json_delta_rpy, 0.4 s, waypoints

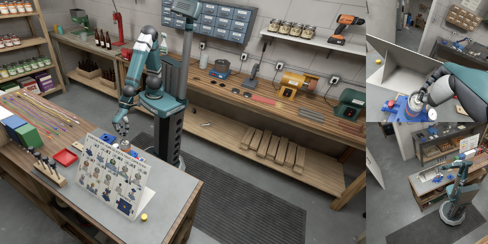R 456 227 255, -1 33 -94, 100 4 0, 8, tips 15 30 124, 15 61 126, 6 44 66. Base. Camera 857 1003 1008, -60 -52 -61, -70 70 9

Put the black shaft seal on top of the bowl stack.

{"arm": {"position": {"x": 1.7, "y": -0.9, "z": -2.2}, "rotation": {"roll": -0.1, "pitch": -0.2, "yaw": 0.0}, "grip": 0.00, "thumb": {"thumb_x": 0.6, "thumb_y": 7.0, "thumb_z": -1.8}, "index": {"index_x": 0.9, "index_y": -7.3, "index_z": -2.0}, "middle": {"middle_x": -0.1, "middle_y": 0.0, "middle_z": -0.2}}}
